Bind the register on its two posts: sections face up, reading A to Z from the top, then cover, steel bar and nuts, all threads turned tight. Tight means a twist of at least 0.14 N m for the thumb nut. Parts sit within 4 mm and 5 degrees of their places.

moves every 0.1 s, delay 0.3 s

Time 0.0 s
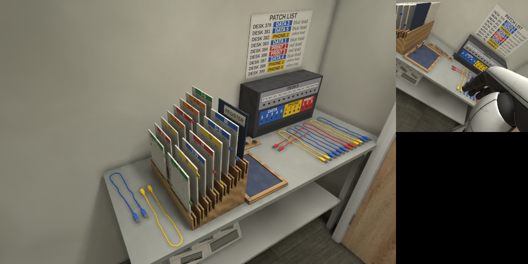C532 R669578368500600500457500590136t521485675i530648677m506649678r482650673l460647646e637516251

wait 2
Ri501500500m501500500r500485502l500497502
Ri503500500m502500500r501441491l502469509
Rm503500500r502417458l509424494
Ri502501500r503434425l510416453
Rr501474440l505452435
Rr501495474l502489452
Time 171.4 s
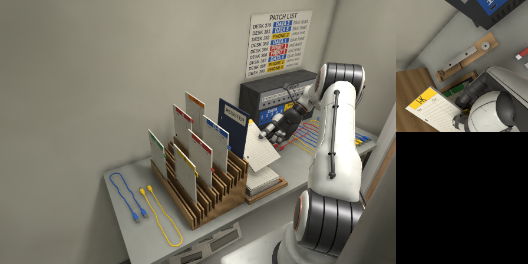C532 R566640461424516437486591540000t521557676i534576678m509577678r486560580l469559573e590556398

R505505490487502489500
R502503495493500494500
hold
hold
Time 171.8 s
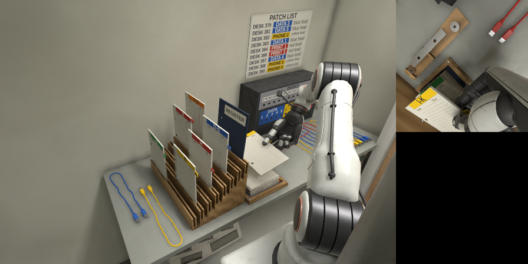C532 R570644455423518438513598512000t521557676i534576678m509577678r486560580l469560573e588555398

hold
hold
hold
R498498498
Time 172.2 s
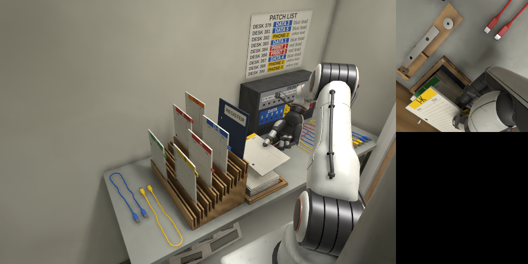C532 R570645455424518437516598508000t521557676i534576678m509577678r486560580l469560573e587556399

R497498497
hold
hold
hold
R497493497498502501500
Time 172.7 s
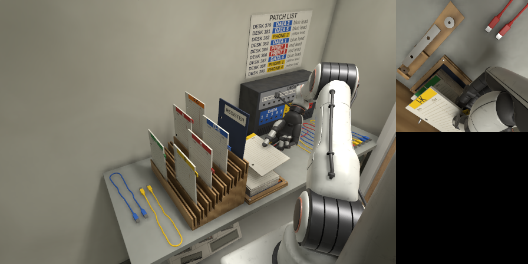C532 R569645454424518437516598508000t521557676i534576678m509577678r486560580l469560573e587556399

R493490494496503501500
R487495491496502503500
R482503489496501506500
R484509490496500506500
R489511493497500504500
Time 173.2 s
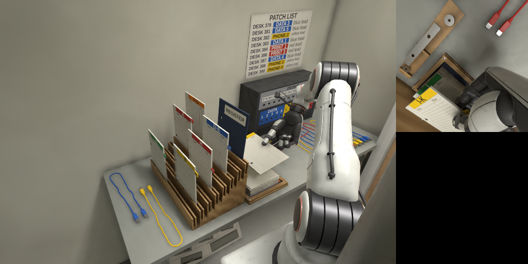C532 R568643453423516439516599505000t521557676i534576678m509577678r486560580l469560573e587554398

R494511496499500502500
R497510498
R499508498
R500506499
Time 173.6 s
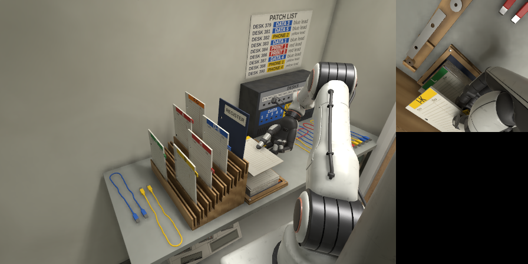C532 R562645450421506439509600499000t521557676i534576678m509577678r486560580l469560573e586556400

R501505499501500499500
R501506499
hold
R500503498500500500500
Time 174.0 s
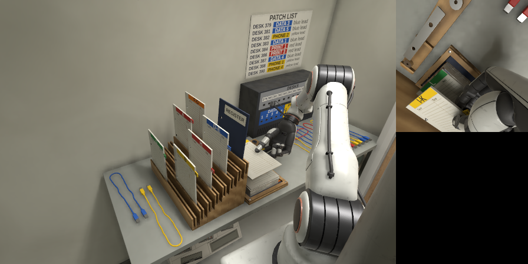C532 R561650450421507439509600500000t521556676i534576678m509576678r486560580l469560573e586558401

hold
hold
R499502497502500497500
R497503496504500492500
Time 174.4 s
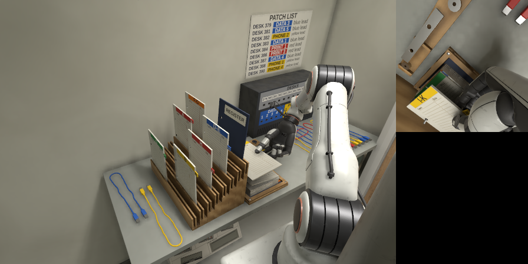C532 R561651450422508439510599501000t522556676i534576678m509576678r486560580l469560573e586557401

R496503496505500490500
R496503496504500491500t503521492i497489495m499492495
R496502496503500495500t501507498i499496499m500497499
R497502496t500499500i500501500m500499500
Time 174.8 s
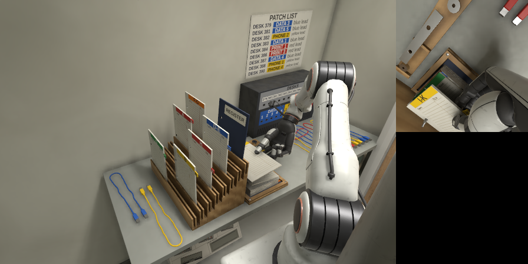C532 R561651449422516439516599504000t522556676i534576678m509576678r486560580l469560573e584554399

Rt500498500m500501500
Rt500499500i500502500
Rt500499500i500503500m500504500
Rt500497500i500506500m500508501r500499502l500499502
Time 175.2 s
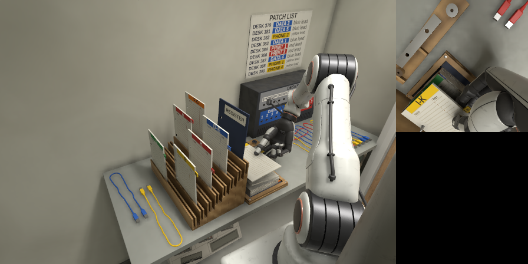C532 R561653449424525440525596509001t522554677i534577679m509576678r486560580l469560573e582549396

Rt500496500m500510501r500498506l500500504
Rt500497499m500511501r500499505l500499505
Rt500500499m500512502r500498509l501497508
Rt500501500m500513503l502497505
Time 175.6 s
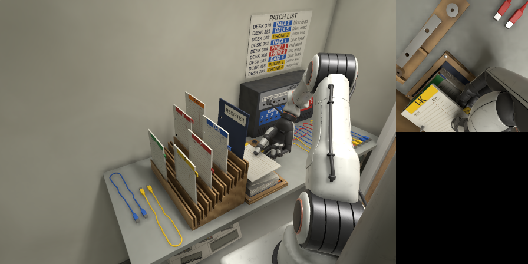C532 R561653449424526440525596510007t521551677i534581678m509576677r486560580l469559573e582549395

Rm500514504r500499506l501498504
Ri499499500m500514505l501500502
Rm501515505r500500502l500500502
Rm501516505
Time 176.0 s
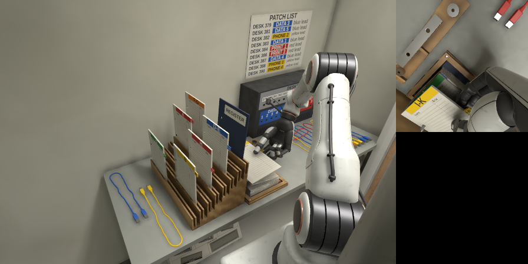C532 R560652449424526440526596510011t521549676i534584678m508578675r486557591l469556582e582548395

R501504497499500501500m501516505
R505505500500500498500m501517505
R510506502502500494500
R515506505505500491500m501516505
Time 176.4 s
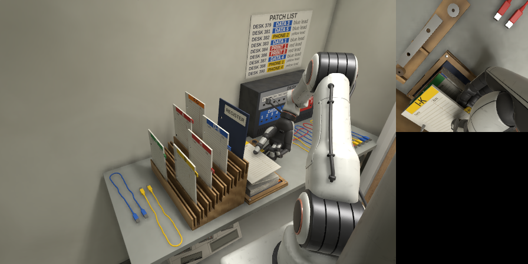C532 R560652449424527440526596510011t521549677i533583678m509580676r486557594l469556584e581548395

R518506507506500490500m501516505
R520504509505499491500
R521500509504499492500
R516490507503500495500m500504501
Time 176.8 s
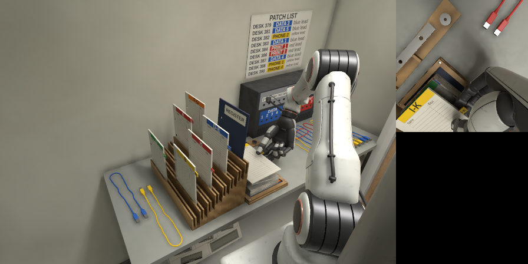C532 R565654452428538442536592515013t521549677i533583678m509584678r486557594l469556584e581546393

R509477503502500497500m500494499
R497463495504500495500m499488497
R486452488505500493500m499489497
R478443483506500491500
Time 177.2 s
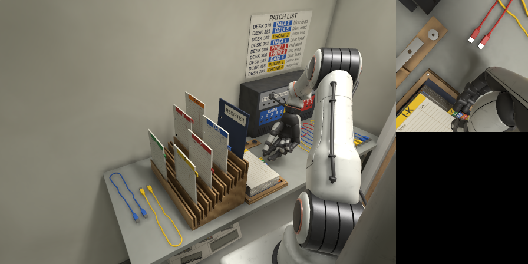C532 R573652456432548444545587520019t521549677i533583678m510596682r486557594l469556584e581545392

R476440481507499490500
R475438480507499490500
R474438479506499490500
R474440479506499490500
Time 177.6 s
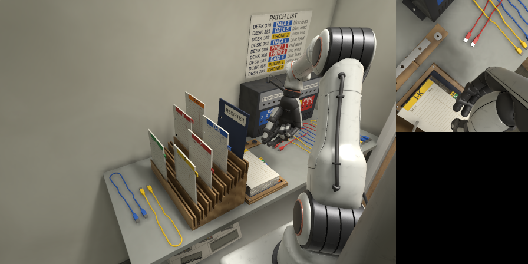C532 R567632451438560450555579527013t521549677i533583678m509584679r486557594l469556584e575532378

R472440479507499490500
R469441477508499489500
R466445475508499487500
R463451472509499485500
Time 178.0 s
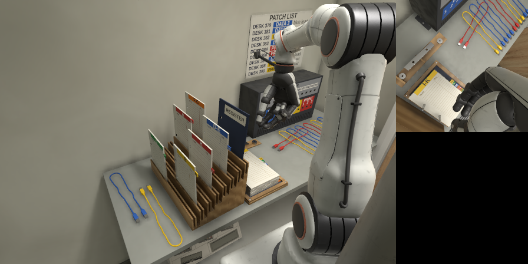C532 R557606443448575458566566536013t521549677i533583678m509584678r486557594l469556584e567519355

R459456469510499484500
R460467470510499485500
R461475472510499486500
R463482473509499486500
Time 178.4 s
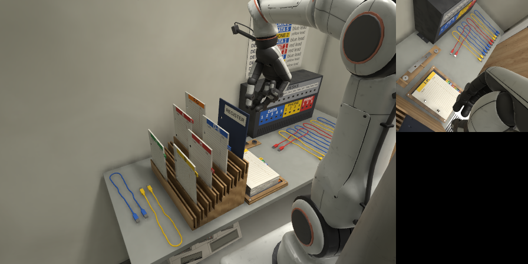C532 R543584432466589471578544545013t521549677i533583678m509584678r486557594l469556584e564515333

R463489473509499486500
R462495472510499486500
R462499472510500486500
R462507471509500485500
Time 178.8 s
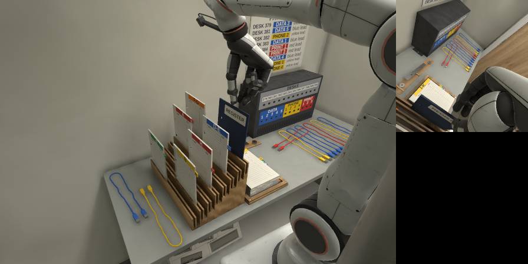C532 R528575420488598487585517550013t521549677i533583678m509584678r486557594l469556584e568516323

R461517471510499484500
R467529474509499486500
R475539479507500489500
R486539487504500494500
